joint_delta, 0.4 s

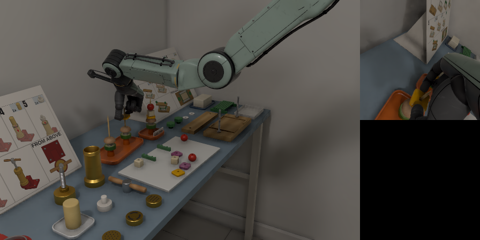R joints -1 39 54 -34 -83 88, 770 -100 113, 12 5 -99, 11 -99 -4, 15, tips 23 32 129, 24 79 131, 8 53 78, -13 51 69. Torso joints 720. Camera 38 876 577, 43 -83 -36, -89 -46 0

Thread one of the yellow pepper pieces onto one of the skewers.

R500506437495549533496t500502499i500497499m500500501r500500500
